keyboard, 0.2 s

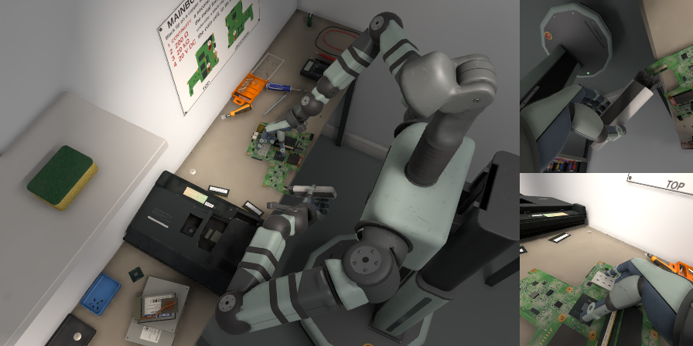R -8 1206 756, -19 81 -55, -94 1 34, 52, tips 13 -6 105, 14 81 106, 5 37 58, -9 34 52. L 126 1156 570, 31 18 93, -33 -90 28, 37, tips 15 -13 105, 17 -63 106, 4 -62 105, -11 -63 102. Base. Camera 1971, -3 87 49, 100 4 0

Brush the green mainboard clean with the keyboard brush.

R> x15 thumb 0 5 -1 index 1 -6 -1 middle 0 0 -1 ring 0 0 -1 L> r17 x15 thumb -1 -1 0 index 0 2 0
